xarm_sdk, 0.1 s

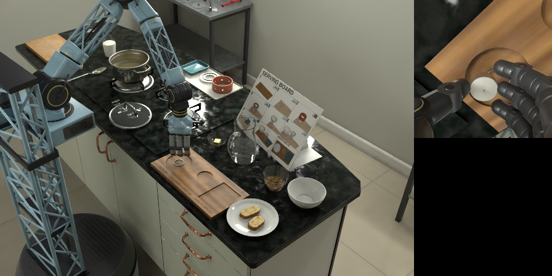R 416 -389 62, -2 -3 -100, -76 -65 4, 34, tips 0 -28 176, 30 22 178, 0 29 179, -30 24 178. Base. Camera -680 -1660 1367, 56 57 -60, 71 -70 0
arm.set_servo_cartesian([416.0, -389.3, 61.7, 178.0, -0.4, -49.4])
arm.set_gripper_position(189)
arm.move_thumb(0.0, -28.4, 176.4)
arm.move_index(30.3, 21.9, 178.0)
arm.move_middle(0.0, 28.8, 178.7)
arm.move_ring(-30.3, 23.8, 177.7)
base.move(0.0, 0.0, 0.0)

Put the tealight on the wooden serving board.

arm.set_servo_cartesian([394.9, -402.4, 56.6, 177.5, -0.5, -49.9])
arm.set_gripper_position(106)
arm.move_thumb(0.0, -25.0, 175.4)
arm.move_index(30.3, 22.3, 178.1)
arm.move_middle(0.0, 22.2, 176.8)
arm.move_ring(-30.3, 23.8, 176.7)
